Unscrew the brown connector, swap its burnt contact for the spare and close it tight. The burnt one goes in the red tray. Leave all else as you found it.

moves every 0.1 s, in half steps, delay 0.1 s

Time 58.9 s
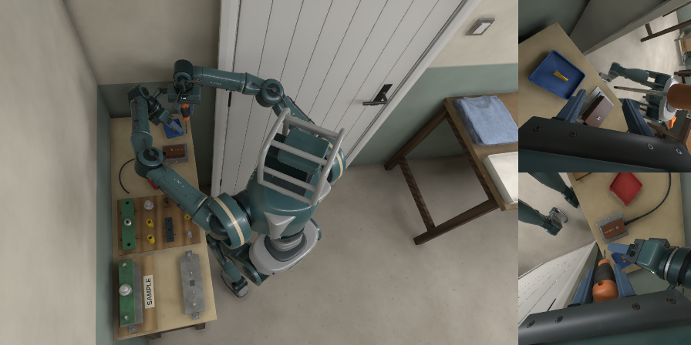C562 R469772450499600500400499497033e544729449 L459800452558581494561451437066e448751383

R501500498
hold
hold
B499505502
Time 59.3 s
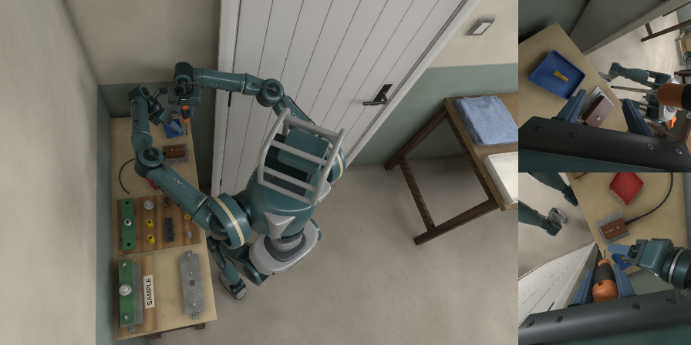C562 R469773450499600500400499497033e545730450 L459800451558581494561452437066e448751383

B498513506
B497521510
L497500497 B496526512
B496526512
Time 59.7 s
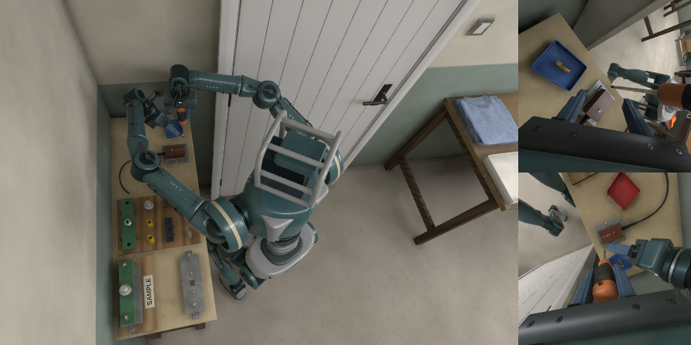C562 R466773446499600499400499496033e540730446 L456800448558581494562452438066e444751378

B496522510
B497515507
B499507503
hold
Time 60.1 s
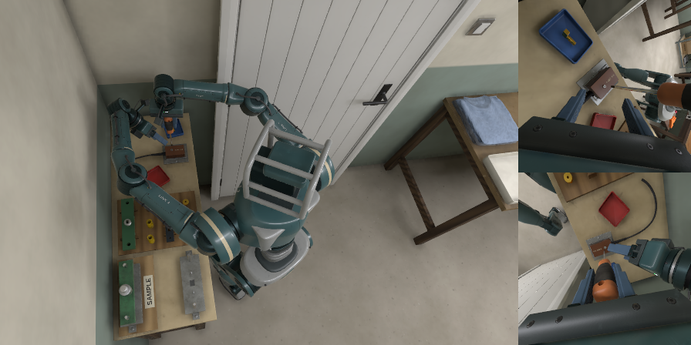C562 R456773435499600500400499492033e530730438 L445800436558581497564452440066e437751367

hold
hold
hold
hold
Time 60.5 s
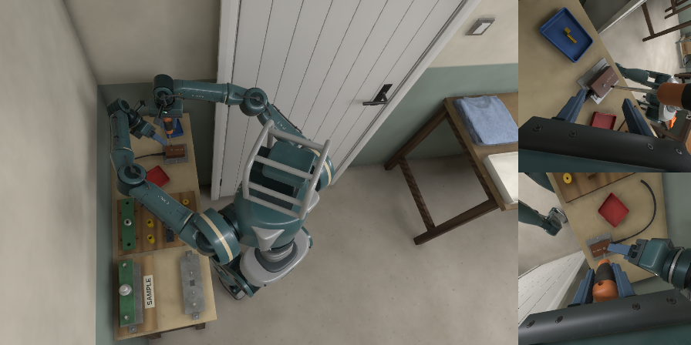C562 R455773434499600500400499492033e530730438 L444800436558581497564452440066e437751367

hold
R500508500
R500518500
R500524500
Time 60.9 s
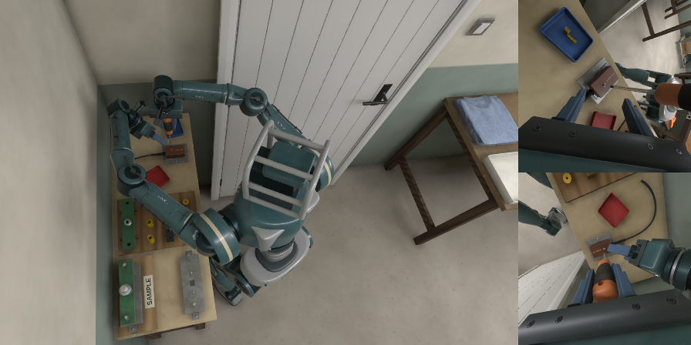C562 R455774434499600500400499492033e530730438 L444800435558581497564452440066e437751367

R499522502
R500518500
R500514500
R500512500
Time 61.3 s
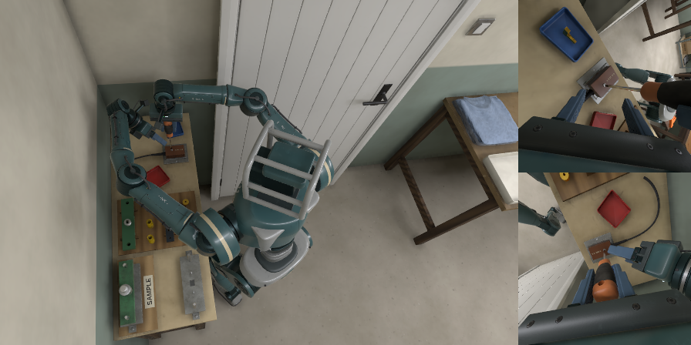C562 R455779434499600500400499492033e530732440 L444800435558581497564452440066e437751367

R500510500
R500506500
R500506500
hold
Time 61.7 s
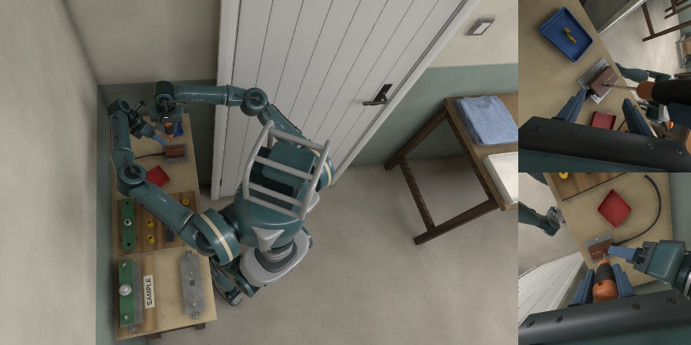C562 R455780434499600500400499492033e531733440 L444800435558581497564452440066e437751367

hold
R498506499500544500500
R496508499500588500500
R496508499500602500500
R496508499500604500500
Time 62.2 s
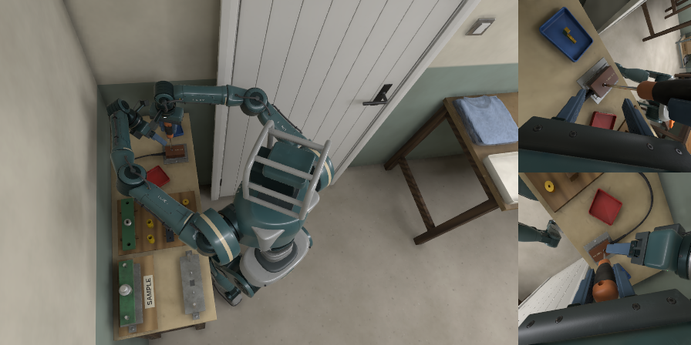C562 R455780434499600500403499524033e531732440 L444800435558581497564452440066e437751367

R497508501498604499500
R497508501498606499500
R497508501500606500500
R497508501500604500500e497490491
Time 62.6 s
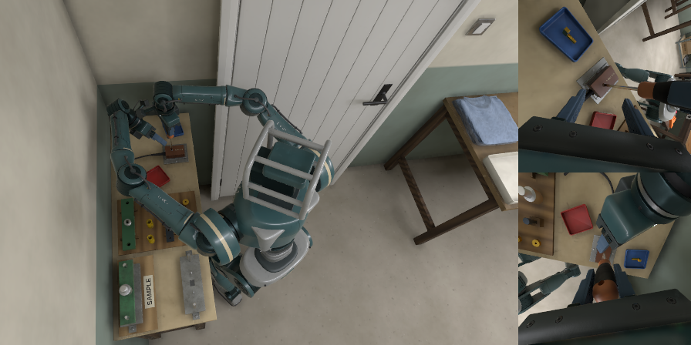C562 R455780434499600501448499585033e530731438 L444800435558581497564452440066e437751367

R497508501500606500500e497490489
R497508501500606500500e497492491
R497508501500606500500
R499508502500606500500
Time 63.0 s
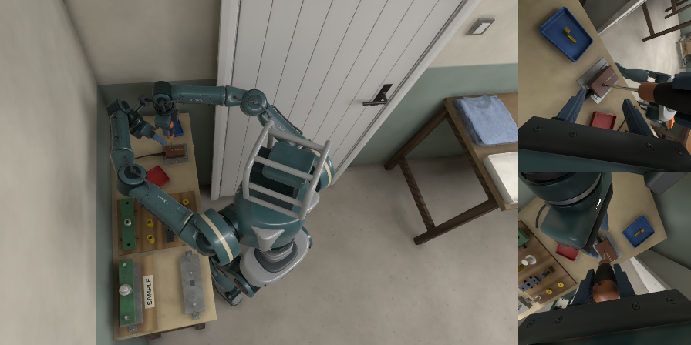C562 R454780435500600501523499597033e530729436 L444800435558581497564452440066e437751367

R499508502500604500500
R499508502500604500500
R499508502501604498500
R499508502501590498500
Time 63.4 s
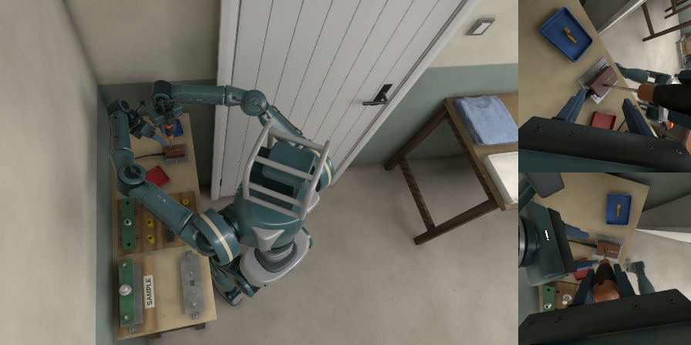C562 R454780435500600501585499553033e530727435 L444800435558581497564452440066e437751367

R500508500500512500500
R498508499500430500500
R498508499500390500500
R499508497500382500500
